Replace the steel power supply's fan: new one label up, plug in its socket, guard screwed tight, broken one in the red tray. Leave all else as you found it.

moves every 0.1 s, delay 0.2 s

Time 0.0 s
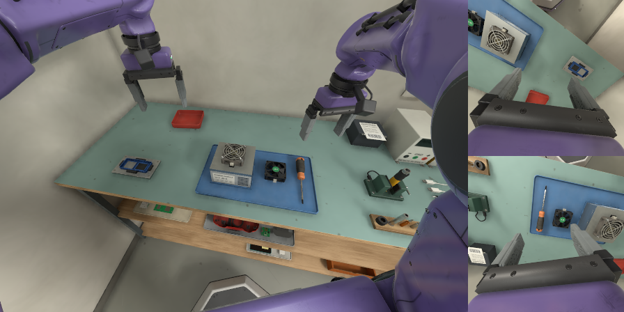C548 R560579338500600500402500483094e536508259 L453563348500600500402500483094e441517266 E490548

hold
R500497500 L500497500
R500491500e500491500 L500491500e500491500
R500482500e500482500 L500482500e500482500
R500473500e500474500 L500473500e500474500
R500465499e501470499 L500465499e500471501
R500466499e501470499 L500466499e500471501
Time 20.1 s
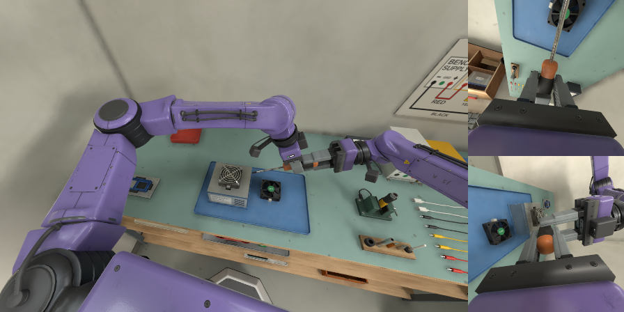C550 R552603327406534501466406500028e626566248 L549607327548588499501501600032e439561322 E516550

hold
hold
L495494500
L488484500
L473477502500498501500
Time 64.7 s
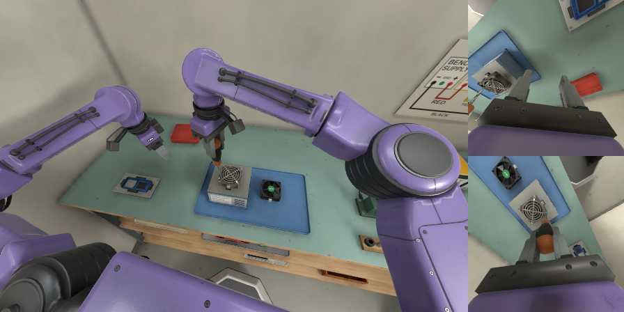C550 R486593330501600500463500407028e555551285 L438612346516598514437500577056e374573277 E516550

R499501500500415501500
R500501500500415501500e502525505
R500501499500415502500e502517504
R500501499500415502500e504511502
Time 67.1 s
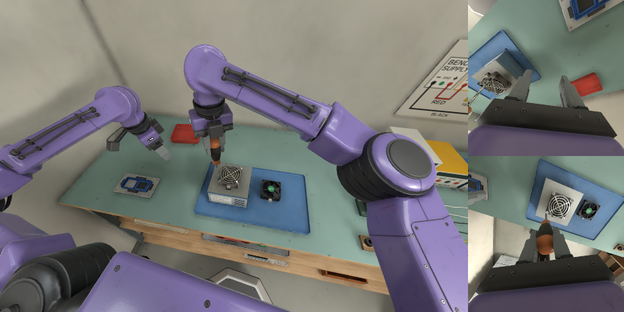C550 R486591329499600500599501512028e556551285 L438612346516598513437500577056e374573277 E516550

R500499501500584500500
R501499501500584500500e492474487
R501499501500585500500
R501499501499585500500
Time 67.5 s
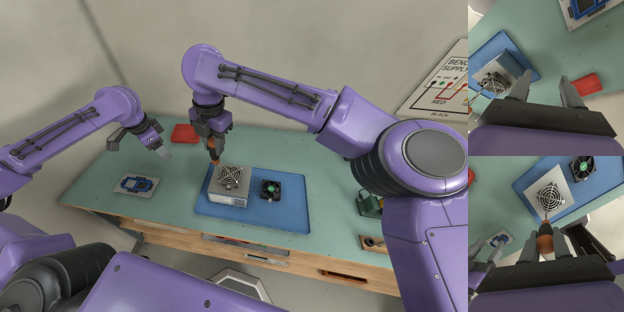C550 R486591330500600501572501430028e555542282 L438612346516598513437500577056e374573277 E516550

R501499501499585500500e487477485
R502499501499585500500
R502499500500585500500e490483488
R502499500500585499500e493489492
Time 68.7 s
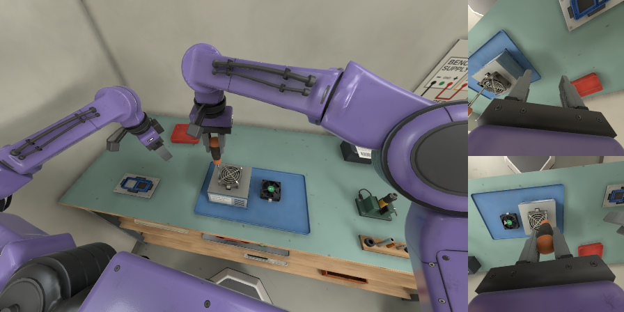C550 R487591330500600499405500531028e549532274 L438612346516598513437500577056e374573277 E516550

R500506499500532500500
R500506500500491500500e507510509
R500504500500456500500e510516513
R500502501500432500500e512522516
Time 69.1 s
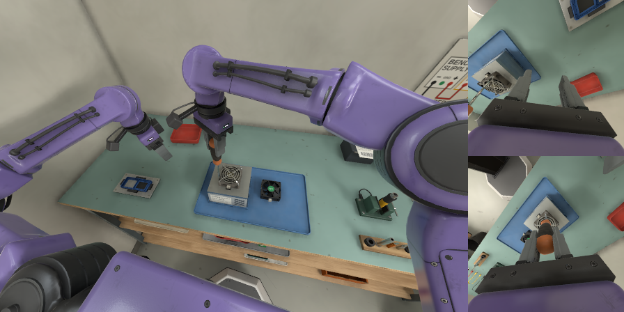C550 R486592330500600500429500571028e550532275 L438612346516598513437500577056e374573277 E516550

R500501501500421500500
R500501501500417500500
R500501501500415501500
R500501501500415501500e507525514
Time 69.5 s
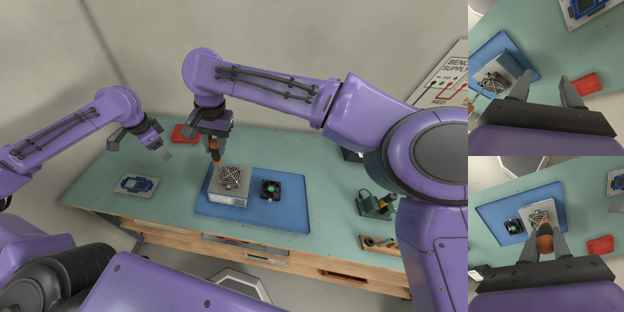C550 R486592330500600499400500504028e553539280 L438612346516598513437500577056e374573277 E516550

R500501501500415501500
R499501501500415501500e505529513
R499501501500415501500
R499501500501414501500e503532513
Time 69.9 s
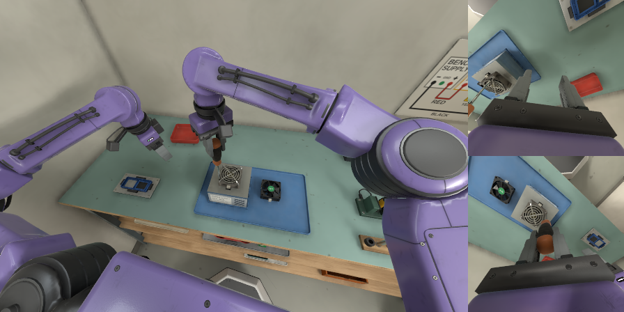C550 R486592330501600499426500432028e555544282 L438612346516598513437500577056e374573277 E516550

R499501500501415501500
R499501500501415501500e502533510
R499501500500415501500
R499501500500415501500
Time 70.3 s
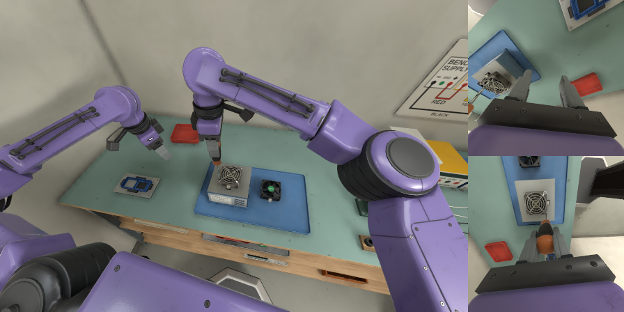C550 R486592330501600500518500402028e555554287 L438612346516598514437500577056e374573277 E516550

R499501499500414502500e502518504
R499501499500414502500e501511503
R499501499500414502500e503505501
R499501499500415501500e504504500
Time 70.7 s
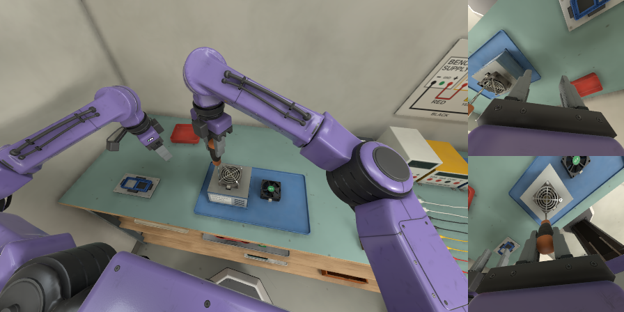C550 R486592330501600500588500452028e555561288 L438612346516598513437500577056e374573277 E516550

R499501499500415501500e502504501
R499501499500415501500e504502500
R500500499500419501500
R500497499500439501500e502500500
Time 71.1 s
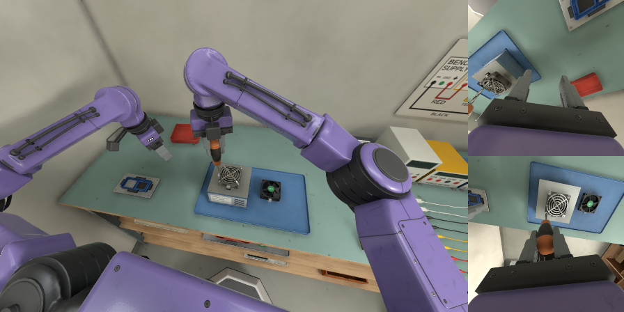C550 R486592330500600501592500539028e555561288 L438612346516598513437500577056e374573277 E516550

R500494499499468501500
R499493499499509501500
R499495499499544501500e501478496
R499497500500568500500e503473493
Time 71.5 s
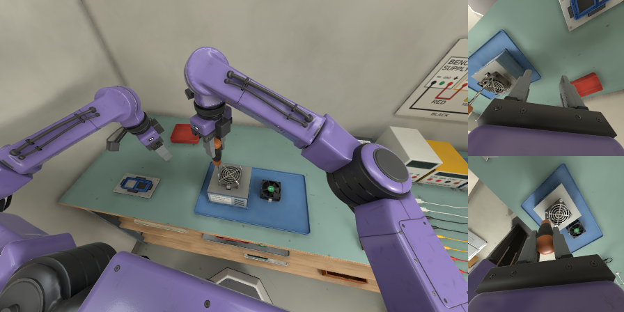C550 R486591329499600500564501576028e556560288 L438612346516598513437500577056e374573277 E516550

R500499501500579500500
R500499501500583500500e500470491
R500499501500585500500
R500499501500585500500e495471489
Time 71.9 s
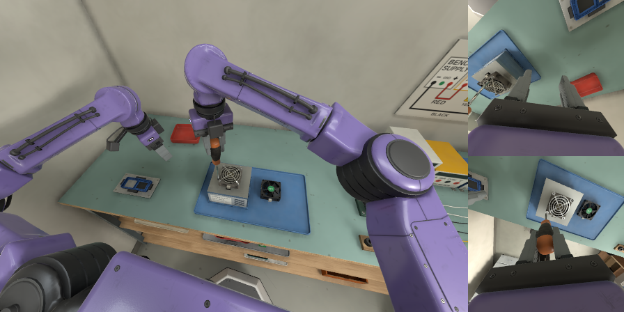C550 R486591329499600500599501512028e556552286 L438612346516598513437500577056e374573277 E516550

R500499501500585500500
R501499501499585500500e491474487
R501499501499585500500
R501499501499585500500
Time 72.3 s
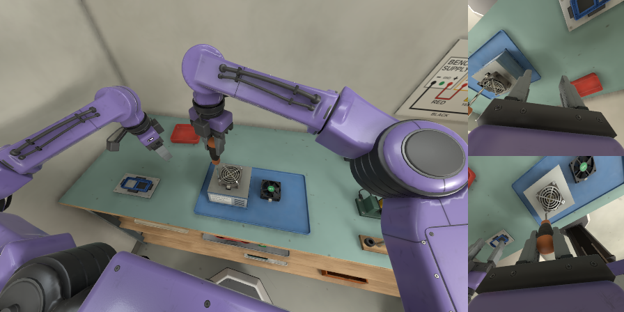C550 R486591330500600501571501430028e555543282 L438612346516598513437500577056e374573277 E516550

R501499501500585500500e488476485
R501499501500585500500
R501499500500585500500e488482487
R502499500499584500500e490487490
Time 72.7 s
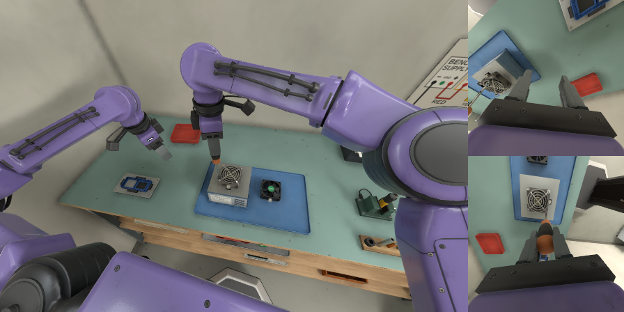C550 R486591330500600500490500401028e551535277 L438612346516598513437500577056e374573277 E516550

R502499500499584500500e495493494
R502499500499584500500e498497497
R501500499499585500500e500499499
R501500499499585500500e501499500
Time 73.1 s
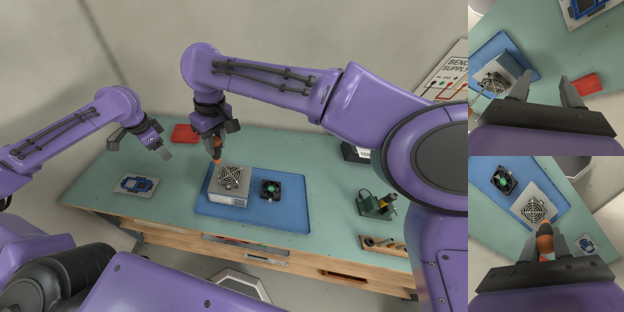C550 R486590330500600499416500445028e549532274 L438612346516598513437500577056e374573277 E516550

R501500499500585500500e501499500
R501499499500585500500e501497499
R500499499500581500500e500497498
R500499499500560500500
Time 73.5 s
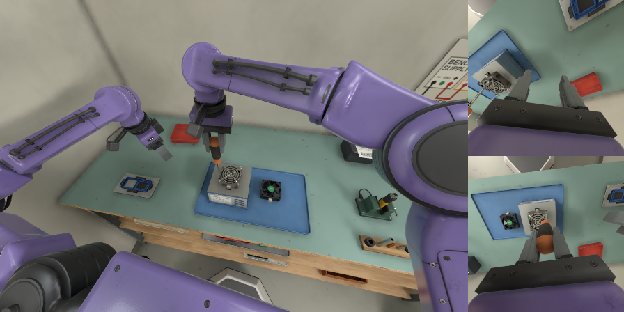C550 R486591330499600499402500520028e549532274 L438612346516598513437500577056e374573277 E516550

hold
R500500499500515500500
hold
hold
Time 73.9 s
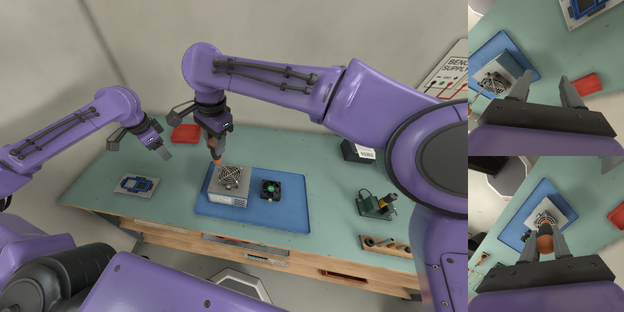C550 R486590330499600500433500574028e549531273 L438612346516598513437500577056e374573277 E516550

hold
R501503500
R501506500500496500500
R501506500500476500500
R500504500500451500500e509514512
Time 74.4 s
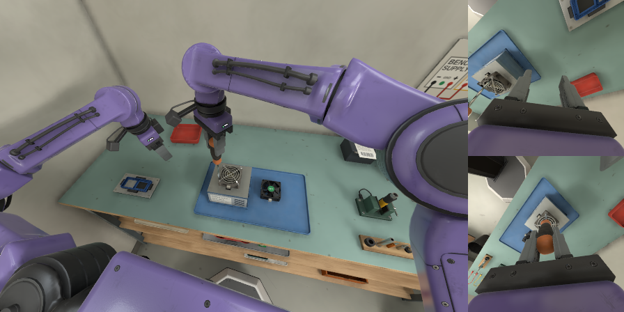C550 R486591330499600500434500575028e549531274 L438612346516598513437500577056e374573277 E516550

R500502500500431500500e512520516
R500501501500421500500
R500501501500417500500e512526518
R500501501500416500500
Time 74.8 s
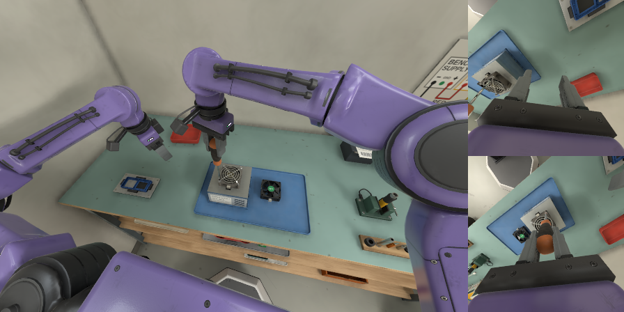C550 R486592330500600500407500536028e552535277 L438612346516598513437500577056e374574277 E516550

R500501501500415500500e509528516
R500501501500415501500
R499501501500415501500e506530514
R499501501500415501500
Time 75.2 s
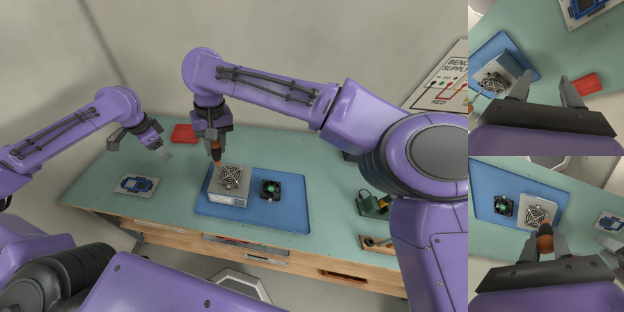C550 R486592330501600500413500450028e555543282 L438612346516598514437500577056e374574277 E516550

R499501501500415501500e503531512
R499501500500415501500
R499501500500415501500e500534511
R499501499500415501500
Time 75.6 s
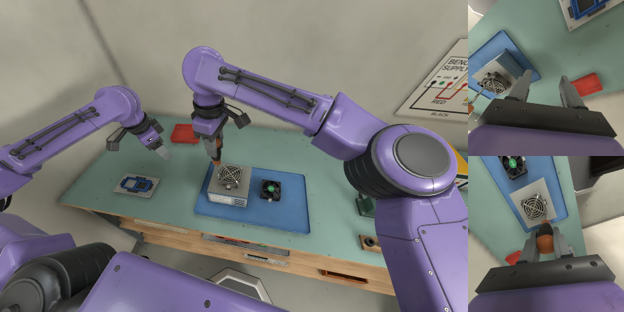C550 R486592330501600500484500401028e555551285 L438612346516598513436500577056e374573277 E516550

R499501499500415502500
R499501499500415502500e500519505
R499501499500415502500e501511503
R499501499500415501500e502505501
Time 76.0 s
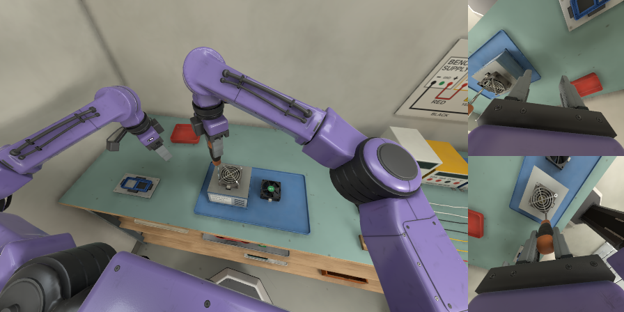C550 R486592330501600500567499426028e555560288 L438612346516598513437500577056e374573277 E516550

R499501499500415501500e502504501
R499501499500415501500e503505501
R500501499500415501500e503502501
R500501499500419501500
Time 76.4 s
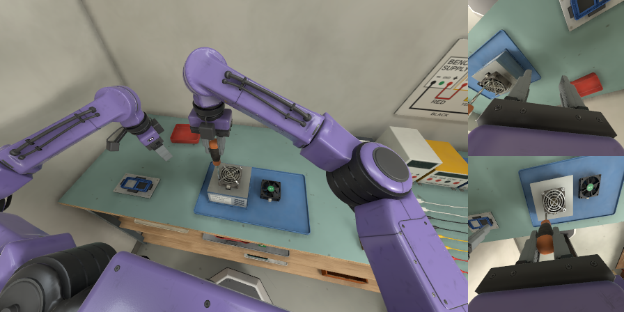C550 R486592330500600501600499506028e555561288 L438612346516598513437500577056e374573277 E516550

R500497499499440501500
R500494499499468501500
R499493499499509501500
R499495499499544501500
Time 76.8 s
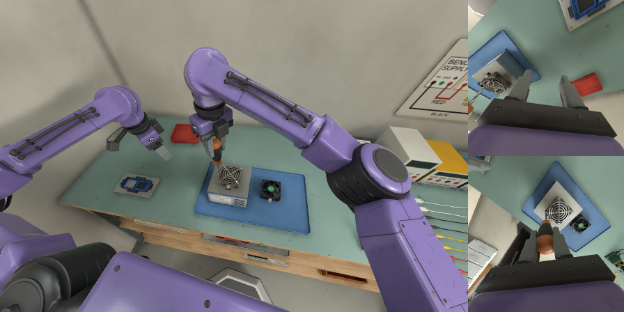C550 R486592330500600501566500575028e555562288 L438612346516598513437500577056e374573277 E516550

R500497499500568500500
R500499500500579500500e503468492
R500499501500583500500
R500499501500584500500e498471490
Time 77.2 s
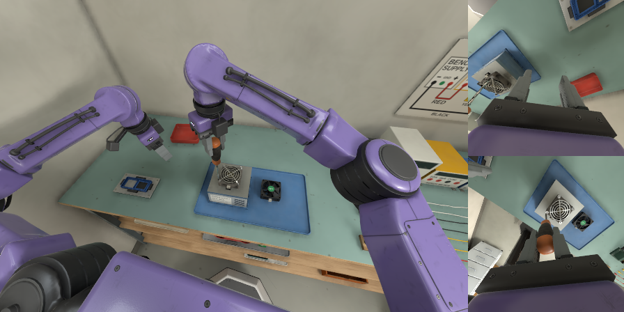C550 R486590329499600500585501552028e556557287 L438612346516598513437500577056e374573277 E516550

R500499502500585500500
R500499501500585500500e494473488
R500499501499585500500e492476488
R500499501499585500500e492478488
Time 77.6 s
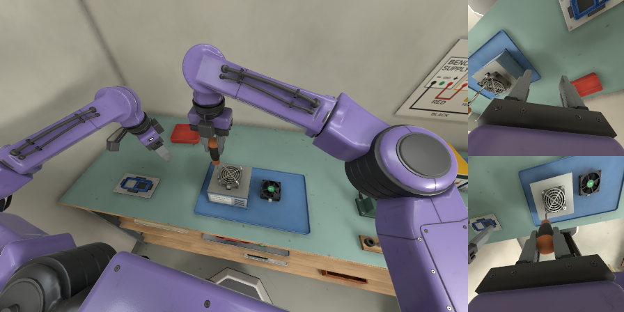C550 R486591329500600501590501457028e555545283 L438612346516598513437500577056e374573277 E516550

R501499501499585500500
R501499501500585500500e491477486
R502499501500585499500
R502499500500585500500
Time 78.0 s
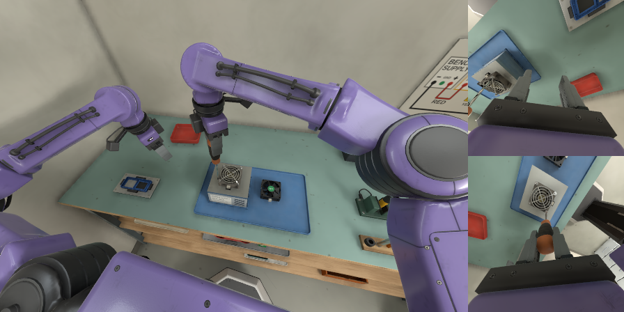C550 R486591330500600500523500403028e553538279 L438612346516598513437500577056e374573277 E516550

R502499500499584500500e489484488
R501499500500585500500e494491493
R501499500499585500500e498497497
R501500500500585500500e499498498
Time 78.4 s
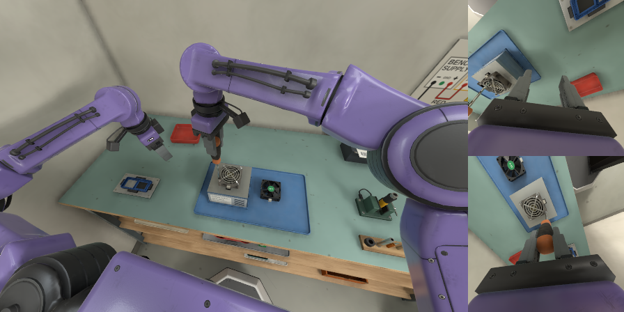C550 R486590330500600500439500421028e550533275 L438612346516598513437500577056e374573277 E516550

R501500499500584500500e500498498
R501500499500584500500e500497498
R501499498499584500500e500497498
R501500499499581500500e500497498
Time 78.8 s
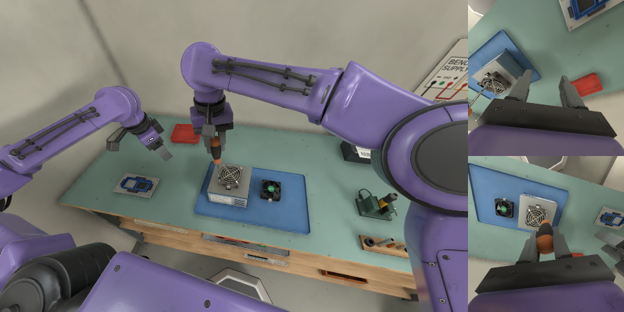C550 R486590330500600500400500498028e549532274 L438612346516598513437500577056e374573277 E516550

R501503499499560500500
R500506499500532500500
R500506500500491500500e506507506
R500504500501456500500e510514512
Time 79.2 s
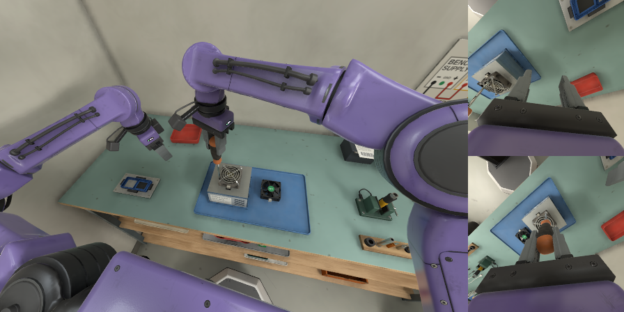C550 R487591330499600499424500565028e549531274 L438612346516598513437500577056e374573277 E516550

R500502500500432500500e512521516
R500501501500421500500
R500501502500417500500e511525517
R500501501500415500500
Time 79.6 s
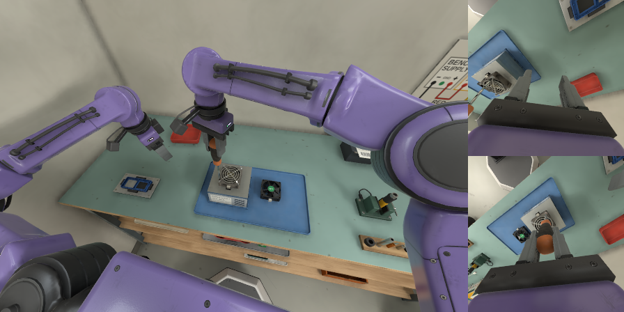C550 R486592330500600500407500536028e552536278 L438612346516598513437500577056e374574277 E516550

R500501501500415501500e509527516
R500501501500415501500
R500501501500415501500e507530514
R499501501500415501500
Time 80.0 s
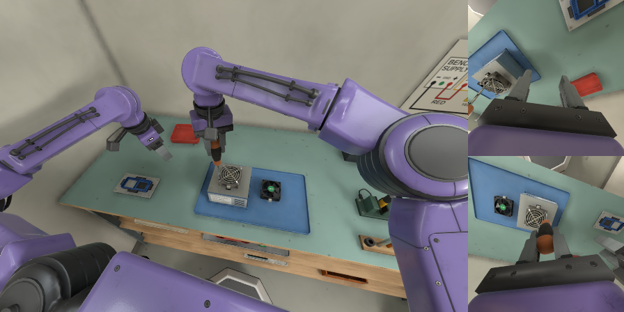C550 R486592330501600499413500450028e554543282 L438612346516598514437500577056e374574277 E516550

R499501500500414501500e503532513
R499501500500414501500
R499501500501414501500e501534511
R499501500500415501500
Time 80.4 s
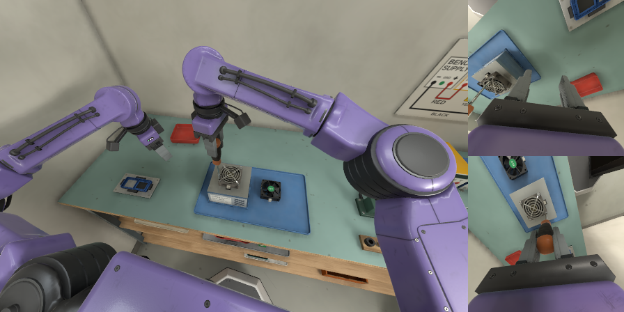C550 R486592330501600500485500401028e555552286 L438612346516598513437500577056e374573277 E516550

R499501500500415502500
R499501499500415502500e500518505
R499501499500415502500e504512502
R499501498500415502500e502506502
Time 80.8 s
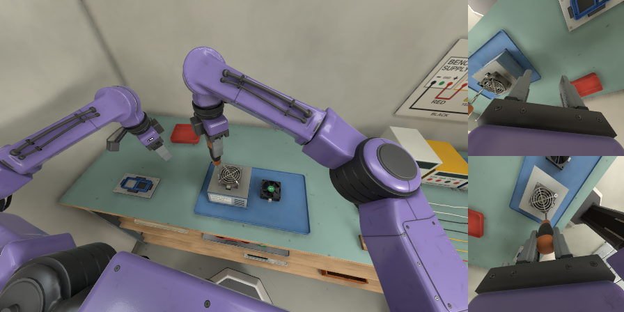C550 R486592330501600500567499426028e555560288 L438612346516598513437500577056e374573277 E516550

R499501499500415501500e504503500
R499501499500415501500e502503501
R500501499500415501500e503503501
R500501499500419501500e503503501
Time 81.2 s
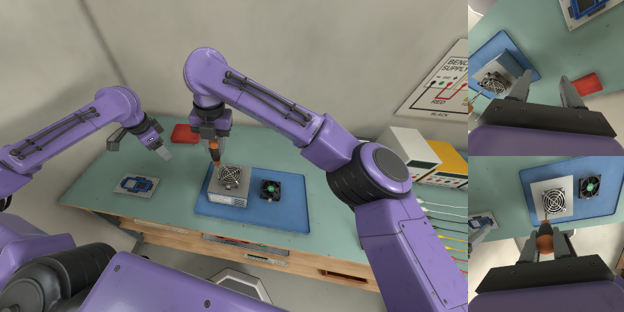C550 R486592330500600501600500506028e555561288 L438612346516598513437500577056e374573277 E516550

R500501499500439501500
R500501499499463501500
hold
hold
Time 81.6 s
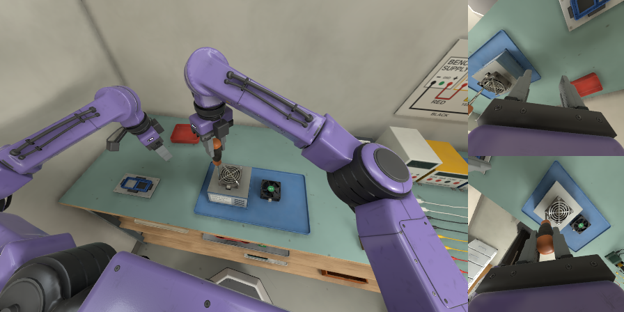C550 R486592330500600501566500575028e556562288 L438612346516598514437500577056e374573277 E516550

hold
hold
R499497499
R499494499499505501500
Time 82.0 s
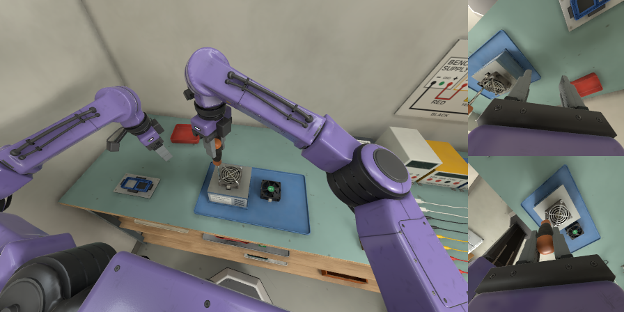C550 R486592330499600501559500581028e556562288 L438612346516598513437500577056e374574277 E516550

R498494499499525501500
R498495499499549501500
R499497500500570500500e502471493
R500498501500580499500
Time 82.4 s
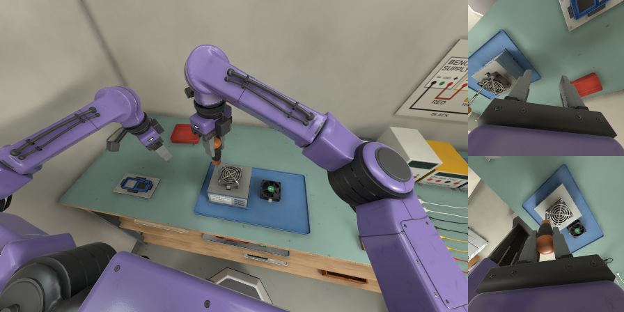C550 R486591329499600500573501568028e556559287 L438612346516598513437500577056e374573277 E516550

R500499501500584500500e500470490
R500499501500584500500
R501499501500585500500e496471488
R501499501500585500500
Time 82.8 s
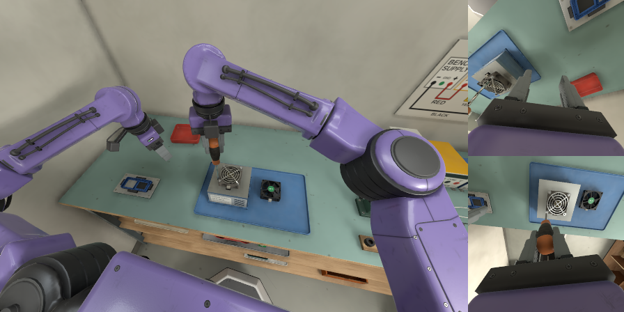C550 R486591329499600500599501490028e556549285 L438612346516598513437500577056e374573277 E516550

R501499501500585500500e492474487
R501499501500585500500
R501499501499584500500
R501499501499585500500e487478485
